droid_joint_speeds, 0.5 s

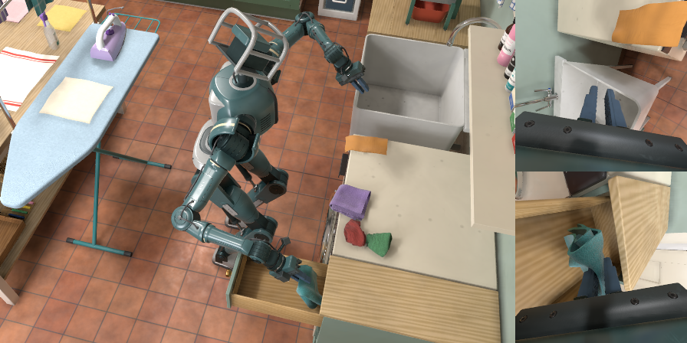R joints 141 132 -135 108 -107 46 -107, 389 -552 841, 78 -1 -62, 62 0 78, 11. L joints 94 69 -78 131 63 -78 -29, 475 252 1030, 70 -3 -72, -72 2 -70, 14. Torso joints 329. Base. Camera 398 -1351 2458, -14 60 -79, 97 23 0

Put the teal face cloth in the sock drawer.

[0.00, 0.07, -0.10, -0.06, 0.00, -0.11, -0.11, 0.95, 0.00, 0.00, 0.00, 0.00, 0.00, 0.00, 0.00, 0.88, -0.001, 0.000, 0.000, 0.000]
